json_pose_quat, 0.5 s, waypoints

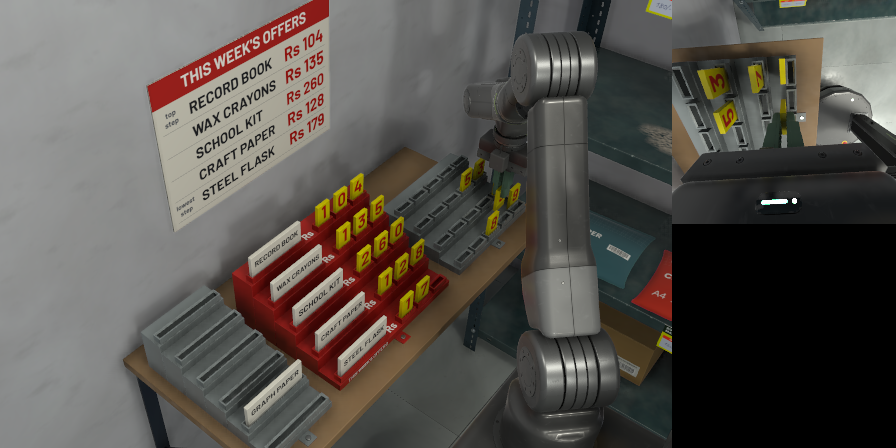R 405 -430 100, 0 0 -100, -100 -1 0, 7. Base. Camera -133 760 1129, 48 -58 -67, -77 -64 0
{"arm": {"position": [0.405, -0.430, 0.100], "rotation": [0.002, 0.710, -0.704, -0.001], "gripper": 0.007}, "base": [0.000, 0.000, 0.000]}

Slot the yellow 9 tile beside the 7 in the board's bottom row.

{"arm": {"position": [0.402, -0.347, 0.147], "rotation": [0.002, 0.708, -0.706, -0.001], "gripper": 0.000}}
